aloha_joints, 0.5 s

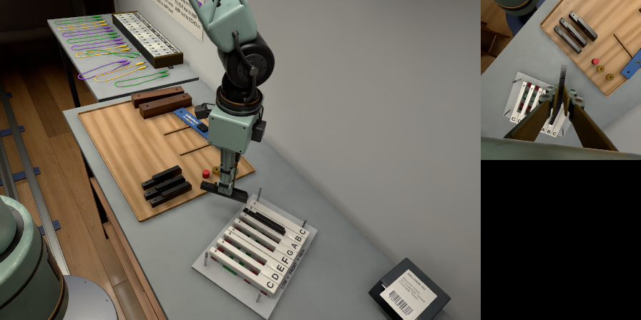R joints 25 20 128 1 32 33, 535 -236 141, 2 0 -100, 86 51 2, 12. Torso joints 25. Base. Camera 142 -604 732, 55 48 -69, 74 -66 13
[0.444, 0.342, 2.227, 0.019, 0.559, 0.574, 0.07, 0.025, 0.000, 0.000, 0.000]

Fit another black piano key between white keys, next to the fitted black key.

[0.554, 0.444, 2.106, -0.035, 0.559, 0.779, 0.04, 0.025, 0.000, 0.000, 0.000]
